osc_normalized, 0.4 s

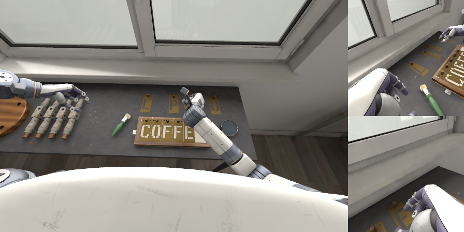R 568 -37 850, 54 46 -70, 65 -76 0, 21, tips 15 22 124, 15 72 125, 7 44 74, -10 40 66, -22 40 59. L 422 429 951, -22 -42 -88, -89 46 0, 21, tips 15 -21 124, 15 -72 125, 6 -43 74, -10 -41 66, -21 -40 59. Base. Head 4 60. Camera 116 5 1439, 50 4 -87, 7 -100 0

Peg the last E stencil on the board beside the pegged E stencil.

[0.429, -0.104, -0.107, 0.026, -0.020, 0.058, 0.56, 0.000, 0.000, 0.000, 0.000, 0.000, 0.000, 0.000, 0.000, 0.000, 0.000, 0.000, 0.000, 0.000, 0.000, 0.000, 0.000, 0.000, 0.000, 0.000, 0.000, 0.000, 0.56, 0.000, 0.000, 0.000, 0.000, 0.000, 0.000, 0.000, 0.000, 0.000, 0.000, 0.000, 0.000, 0.000, 0.000, 0.000, 0.000, 0.000, 0.000, 0.000, 0.000]
